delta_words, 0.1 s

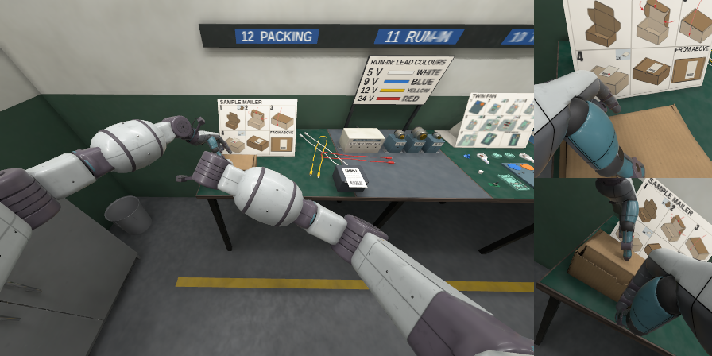R -164 537 480, 0 100 9, 2 -9 100, 0, tips 20 49 152, 25 66 155, 9 55 85. L -196 543 677, 58 79 -22, -4 -23 -97, 62, tips 25 -2 153, 21 -115 155, 8 -54 93. Base. Head 0 46. Camera 647, 0 72 70, 100 0 0

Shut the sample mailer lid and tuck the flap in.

R away 2t501502499i500497500m500501500 L right 4 down 5 away 2 tipaway 3 ccw 1 tipleft 1 close 2t485498499i500500500m500500500 B500500500
